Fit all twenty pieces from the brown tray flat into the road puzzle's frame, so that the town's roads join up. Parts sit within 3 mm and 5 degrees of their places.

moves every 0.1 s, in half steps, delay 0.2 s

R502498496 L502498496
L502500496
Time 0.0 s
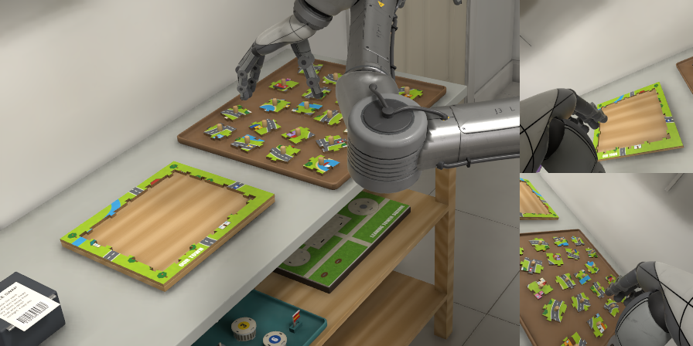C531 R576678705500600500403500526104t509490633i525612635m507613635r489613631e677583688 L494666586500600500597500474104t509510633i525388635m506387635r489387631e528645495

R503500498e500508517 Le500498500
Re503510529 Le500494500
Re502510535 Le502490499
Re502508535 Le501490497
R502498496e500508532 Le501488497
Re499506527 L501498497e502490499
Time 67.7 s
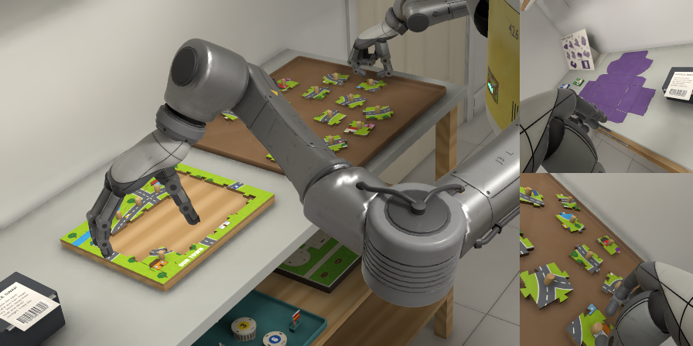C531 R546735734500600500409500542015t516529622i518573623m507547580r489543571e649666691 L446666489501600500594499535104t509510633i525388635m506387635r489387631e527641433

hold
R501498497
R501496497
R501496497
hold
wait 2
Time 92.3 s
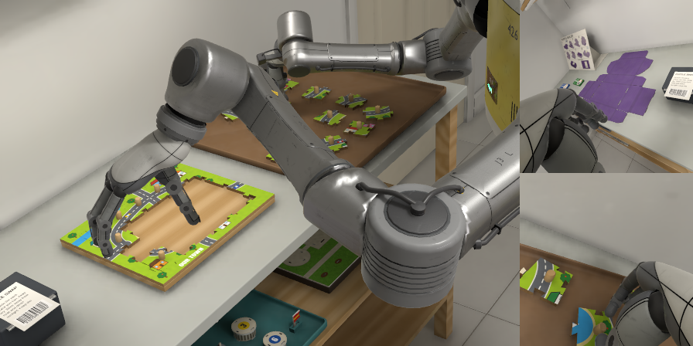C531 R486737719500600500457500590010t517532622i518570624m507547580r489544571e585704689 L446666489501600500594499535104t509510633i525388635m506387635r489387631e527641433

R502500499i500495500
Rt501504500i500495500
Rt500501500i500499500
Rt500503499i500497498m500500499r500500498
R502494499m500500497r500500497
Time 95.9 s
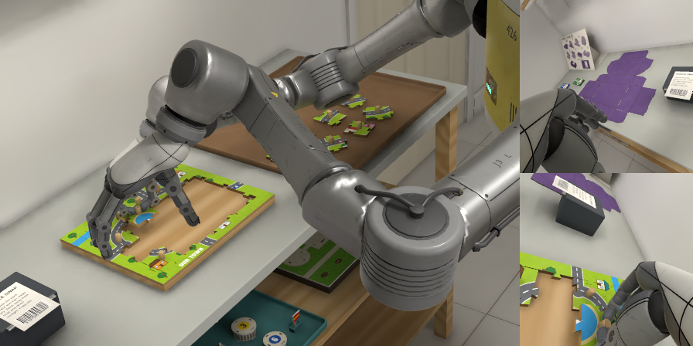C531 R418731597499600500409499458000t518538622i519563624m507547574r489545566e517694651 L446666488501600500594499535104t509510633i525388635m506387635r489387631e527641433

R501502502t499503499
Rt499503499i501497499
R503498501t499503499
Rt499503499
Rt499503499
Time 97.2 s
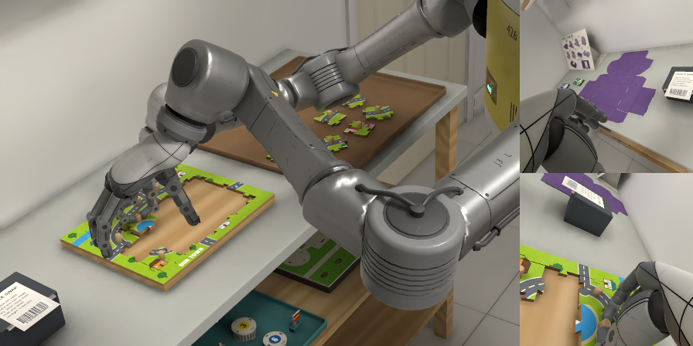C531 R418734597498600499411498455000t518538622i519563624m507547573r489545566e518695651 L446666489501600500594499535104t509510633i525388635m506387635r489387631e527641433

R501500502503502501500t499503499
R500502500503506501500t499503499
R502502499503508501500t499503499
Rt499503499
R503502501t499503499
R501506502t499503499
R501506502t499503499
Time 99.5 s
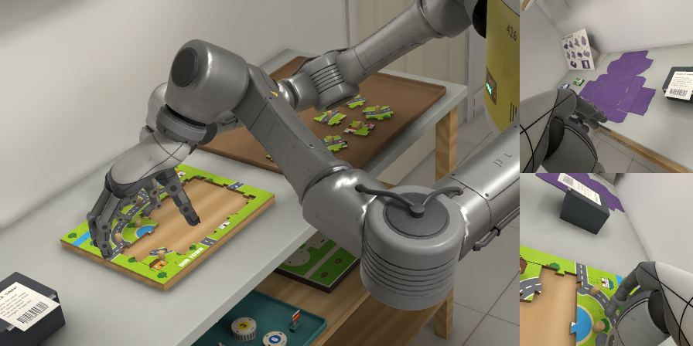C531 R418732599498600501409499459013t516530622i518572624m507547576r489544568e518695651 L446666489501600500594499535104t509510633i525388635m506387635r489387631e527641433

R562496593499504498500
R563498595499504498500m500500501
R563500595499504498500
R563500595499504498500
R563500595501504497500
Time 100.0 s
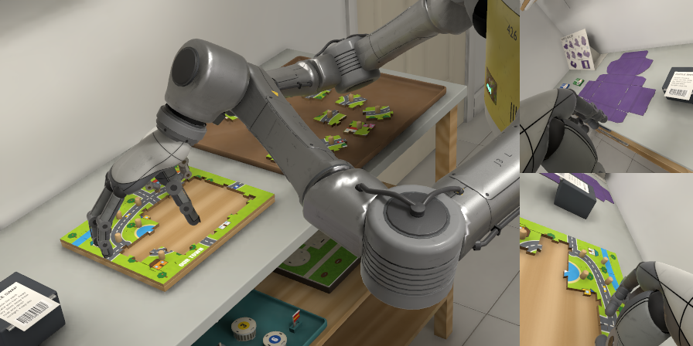C531 R432729620498600501407498462014t516529622i518572623m506547580r489543571e533696671 L446666489501600500594499535104t509510633i525388635m506387635r489387631e527641433

R563500595501504497500
R563500595499504498500
R563500595499504498500
R565500594501504497500
R564498592501504497500
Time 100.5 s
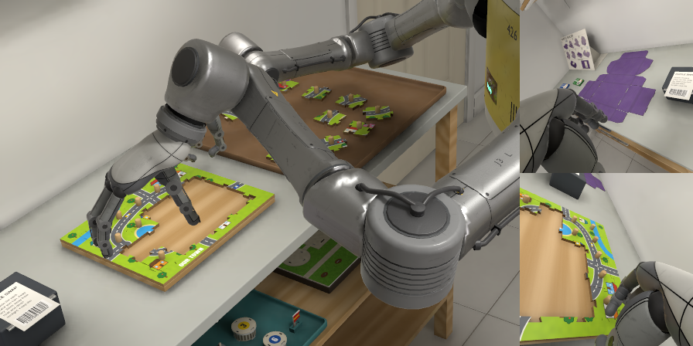C531 R449730646498600500406499466014t516529622i518572623m507547580r489543572e554692690 L446666489501600500594499535104t509510633i525388635m506387635r489387631e527641433

R562498593500504500500
R562498593500504500500
R564500592499504498500
R564500592501504497500
R557504582502504499500
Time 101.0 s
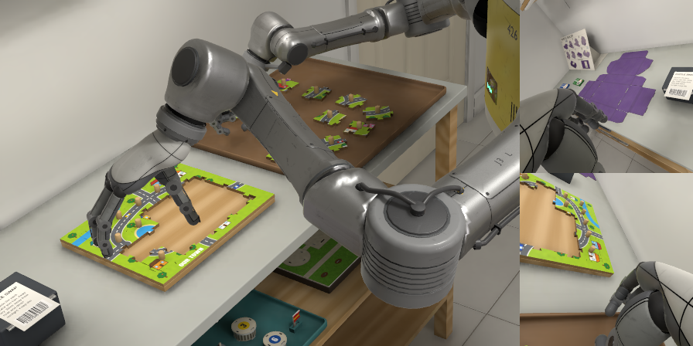C531 R464730669499600500405499469014t516529622i518572623m507547580r489543572e576681703 L446666489501600500594499535104t509510633i525388635m506387635r489387631e527641433

R543510563500504500500
R528516541
R516520520
R507516507
hold
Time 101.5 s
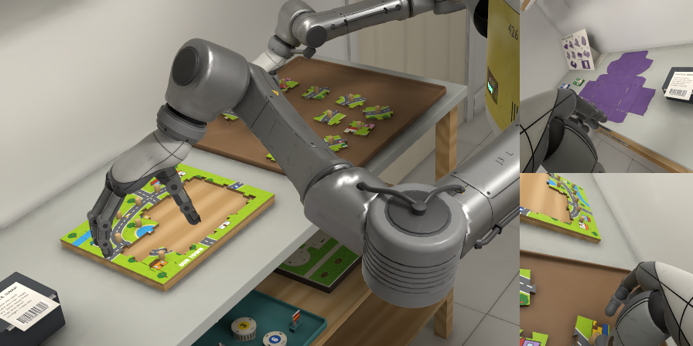C531 R479732692499600499404499473014t516529622i518572623m507547580r489543572e590673708 L446666489501600500594499535104t509510633i525388635m506387635r489387631e527641433

hold
hold
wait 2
R501498497
hold
hold
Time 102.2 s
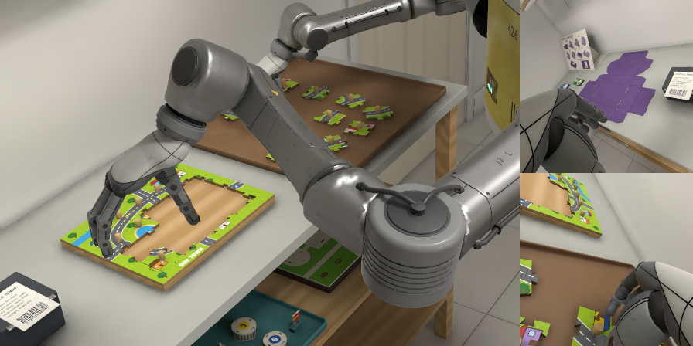C531 R480735693499600500404499473014t516529622i518572623m507547580r489543572e591674708 L446666489501600500594499535104t509510633i525388635m506387635r489387631e527641433

hold
R503508498t501504500i500497500
R502518496t501505500i500496500
R501518497t501505500i500496500
R502512499t501505500i500496500
Rt501505500i501496500
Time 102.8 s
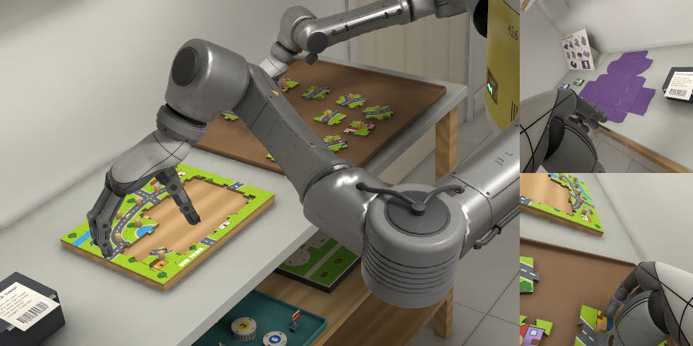C531 R480737692500600500404499473010t517532622i518570623m507547580r489543572e591675707 L446666489501600500594499535104t509510633i525388635m506387635r489387631e527641433

R502500496t501505500i501496500
Rt501505500i501496500
R502498499t500502500i500496500
Rt500502499i500498499m500500499r500500499
R502496499t500503499m500500497r500500497
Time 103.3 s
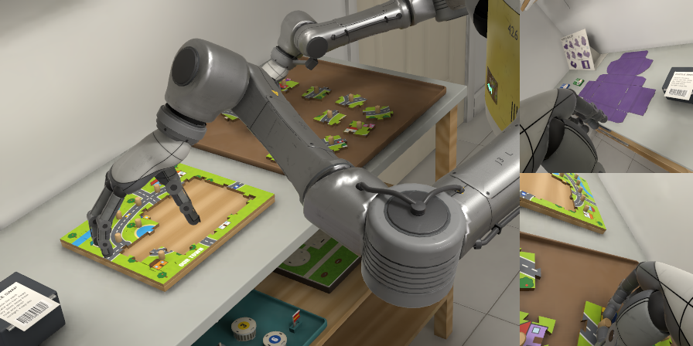C531 R479739692499600500404499473000t518539622i519565624m507547580r489543572e591677707 L446666489501600500594499535104t509510633i525388635m506387635r489387631e527641433

R502484499m500500497
R501470497500498500500t500504499i500497499m500500497r500500497
R498458489500494500500i500496499m500500497r500501497e490482507
R490452478500492500500e480482506
R470462450500490500500e458498500
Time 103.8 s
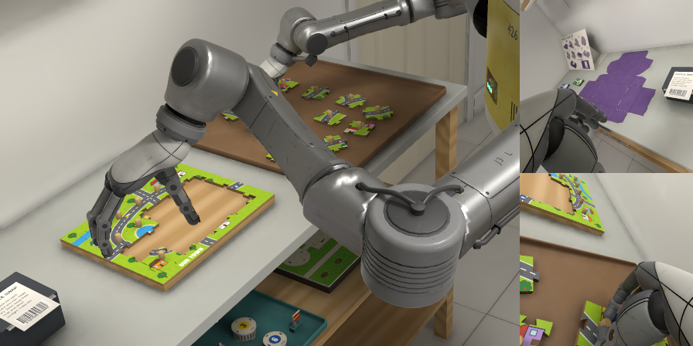C531 R479736692499600500404499472000t518540622i519565624m507547577r489543568e591675707 L446666489501600500594499535104t509510633i525388635m506387635r489387631e527641433

R452476424500490500500
R446490411500492500500
R445494409500492500500
R446496408501490502500
R446496408499490503500
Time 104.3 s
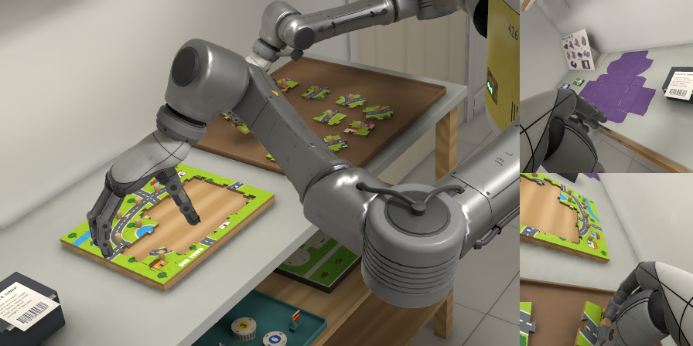C531 R470729677500600500407500464000t518540622i519564624m507547575r489544566e579676706 L446666489501600500594499535104t509510633i525388635m506387635r489387631e527641433

R446496408498492501500
R446496411498492501500
R445496409499492503500
R446496408499490503500
R447498410501490502500
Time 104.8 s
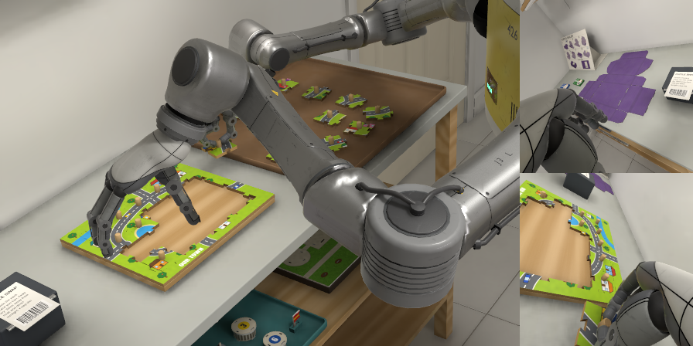C531 R456728655500600500410500457000t518540622i519564624m507547575r489544566e558685696 L446666489501600500594500535104t509510633i525388635m506387635r489387631e527641433

R446496411501492502500
R446496411499492503500
R445496409499492503500
R446498411499492503500
R450502413498492501500
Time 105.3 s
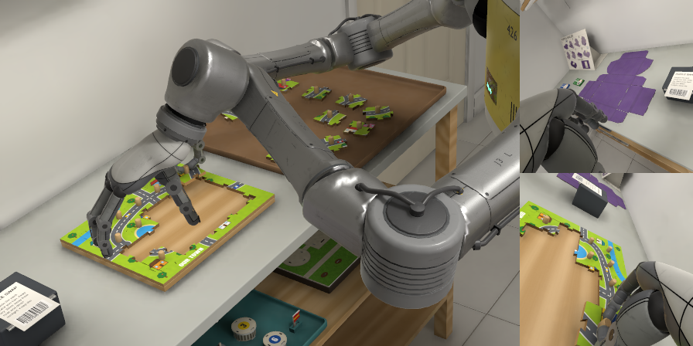C531 R438728628499600500414499449000t518540622i519564624m507547575r489544566e538690681 L446666489501600500594499535104t509510633i525388635m506387635r489387631e527641433

R463512436498492501500
R478520462499492503500
R491522484t500503499i501496498m500501499r500500499
R501518497
Rt499503499
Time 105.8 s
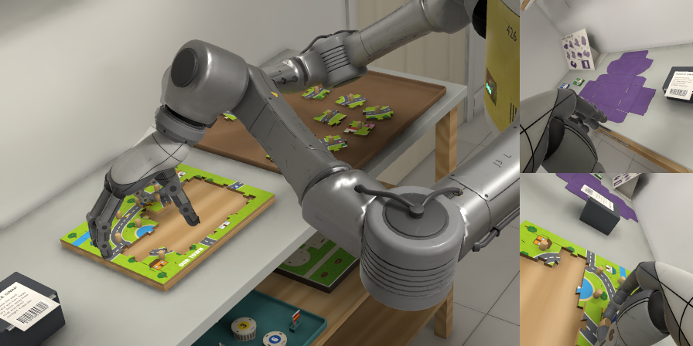C531 R426731609499600499418499442000t518540622i519564624m507547575r489544566e524691666 L446666489501600500594499535104t509510633i525388635m506387635r489387631e527641433

hold
Rt499503499
Rt499503499
Rt499503499
Rt499503499
Rt499503499
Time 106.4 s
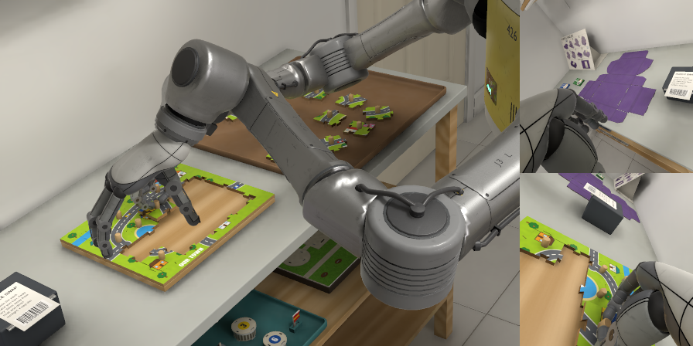C531 R426734608498600499419498442000t518540622i519564624m507548574r489544565e524693665 L446666489501600500594499535104t509510633i525388635m506387635r489387631e527641433

Rt499503499
R503500501t499503499
Rt499503499
Rt499503499
Rt499503499
Rt499503499
Rt499503499
R503498501500496500500t499503499
R503500501500490500500t499503499
R502500499500490500500t499503499
R502500499t499503499
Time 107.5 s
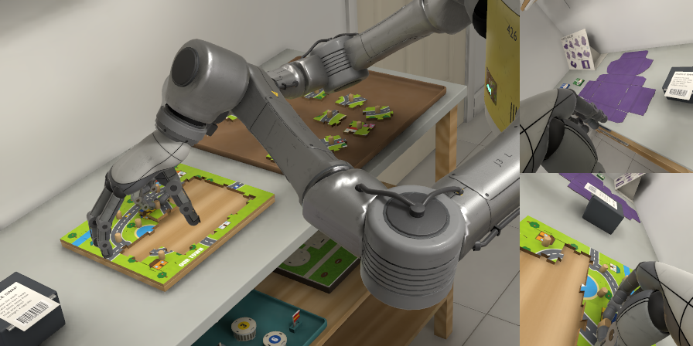C531 R426734608498600499419498441000t518540622i519564624m507548574r489544565e524692665 L446666489501600500594499535104t509510633i525388635m506387635r489387631e527641433

R503502501t499503499
R503506501t499503499
Rt499503499
R502502499t499503499
Rt499503499
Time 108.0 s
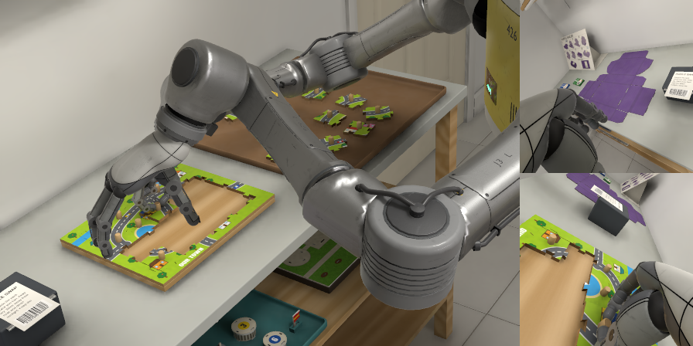C531 R426735608498600499422498438000t518540622i519564624m507548574r489544565e524692665 L446666489501600500594499535104t509510633i525388635m506387635r489387631e527641433

Rt499503499
R503496501t499503499
Rt499503499
Rt499502499i500497499
R503500501t500501500i500499500
R503504501t500499500i500501500
hold
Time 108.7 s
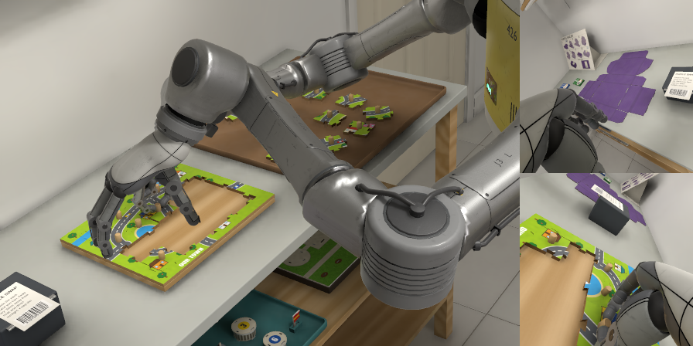C531 R426736608498600499422498438000t518539622i519564624m507548574r489544565e524692665 L446666489501600500594499535104t509510633i525388635m506387635r489387631e527641433

Rt500499500i500501500
Rt500499500i500501500
R503496501t500497500i500503500
R503482501t499493500i499506500m500500502r500500502
R505466507t499492500i499506500m500499504r500499504
R515464529m500499505r500499504
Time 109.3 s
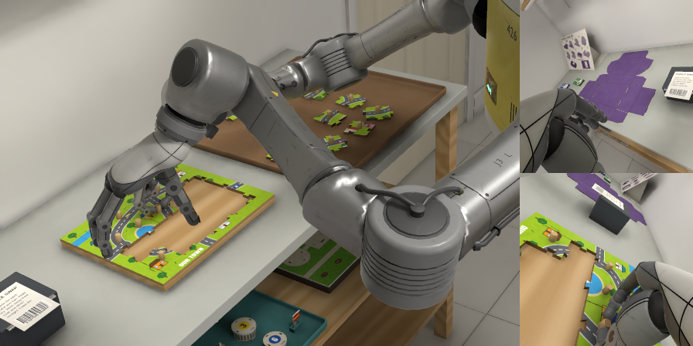C531 R426736608498600499422498438004t517537623i519566624m507548574r489544565e524692665 L446666489501600500594499535104t509510633i525388635m506387635r489387631e527641433

R529474553r500500503
R539486578502502499500m500500502r500500502
R544492589
R546498595r500500501
R545500593m500500501
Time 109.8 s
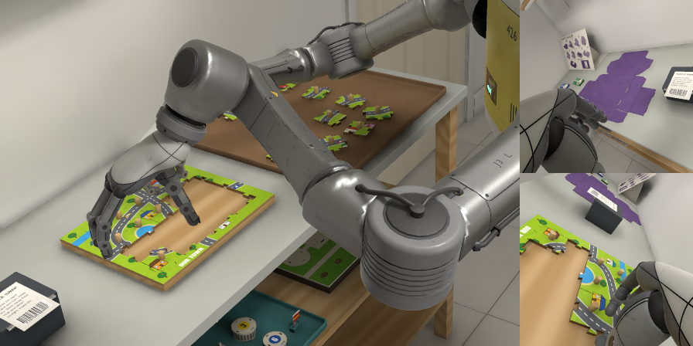C531 R430730617498600499422498438014t516529623i518572624m507547579r489544570e530689675 L446666489501600500594499535104t509510633i525388635m506387635r489387631e527641433

R545498593
R546498592
R548498594
R548500594
R546498592
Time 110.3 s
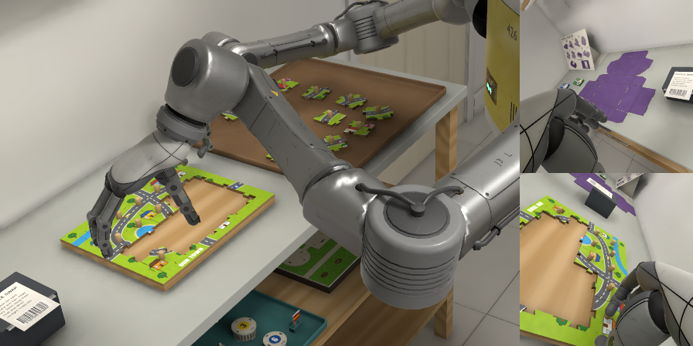C531 R443730645498600500421498438014t516529623i518572624m507547580r489544571e546684691 L446666489501600500594499535104t509510633i525388635m506387635r489387631e527641433

R546498592e549476532
R546498592
R546500592501502497500
R546498592
R546498592
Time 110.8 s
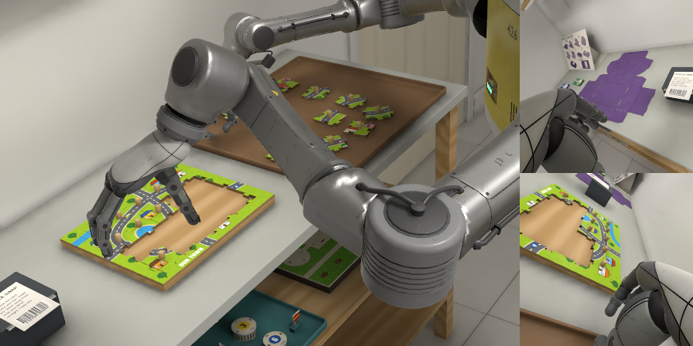C531 R456730671498600499421498438014t516529623i518572624m507547580r489544571e562676702 L446666489501600500594499535104t509510633i525388635m506387635r489387631e527641433

R546498592
R546498592
R546498592
R547498589
R546498592
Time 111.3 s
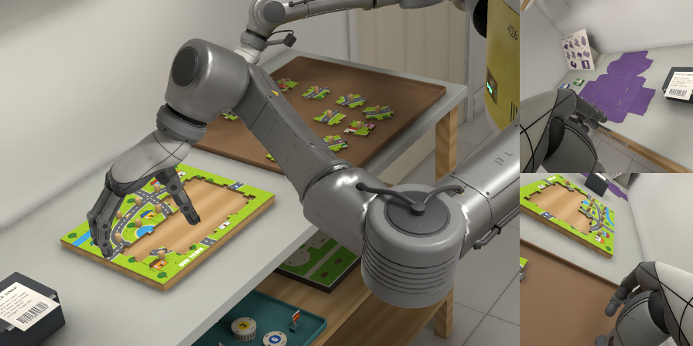C531 R468730697499600499421499439014t516529623i518572624m507547580r489544571e574668708 L446666489501600500594499535104t509510633i525388635m506387635r489387631e527641433

R546498592
R545498590
R546498592502502499500
R548498591
R546500587
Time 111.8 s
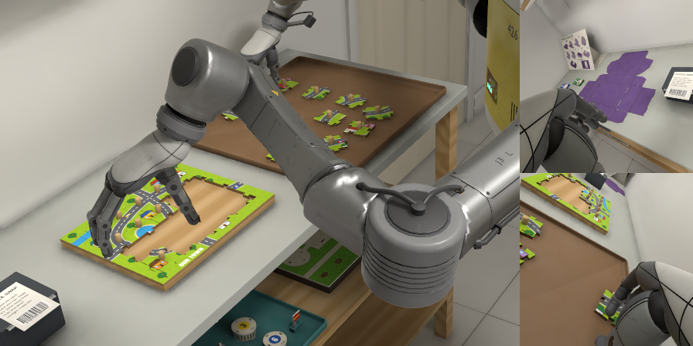C531 R480730722499600499421499439014t516529623i518572624m507547580r489544571e580665710 L446666489501600500594499535104t509510633i525388635m506387635r489387631e527641433

R538506573
R529512556
R517518532
R508520512
R503510501
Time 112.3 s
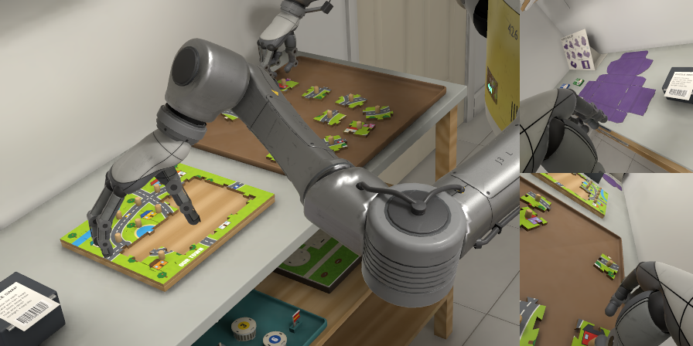C531 R491732744499600499420498440014t516529623i518572624m507547580r489544571e577666710 L446666489501600500594499535104t509510633i525388635m506387635r489387631e527641433

hold
hold
hold
hold
hold
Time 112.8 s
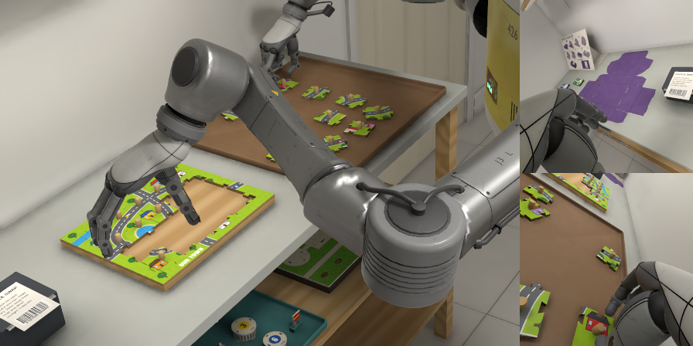C531 R492735746499600500420499440014t516529623i518572624m507547580r489544571e575667709 L446666489501600500594499535104t509510633i525388635m506387635r489387631e527641433

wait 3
R501508497t500504500i500496500
R499516496t501506500i501495500
R499518496t501506500i501494500
R502512499t501506500i501494500
R503504498t501506500i500495500
Rt501506500i500494500
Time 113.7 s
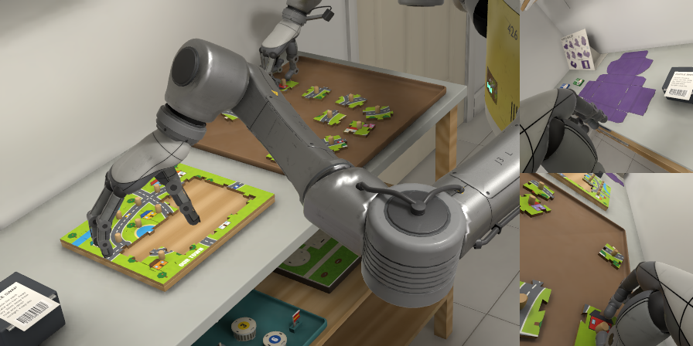C531 R491737746499600500420499440008t517533623i518568624m507547580r489544571e574669708 L446666489501600500594499535104t509510633i525388635m506387635r489387631e527641433

Rt500501500i500497500
R502498499t500503498i500496498m500500499r500500499
Ri501497497m500500497r500500497
R502496499500502500500t501505499i501496498m500500497
R503482498500506500500m500500497r500500497
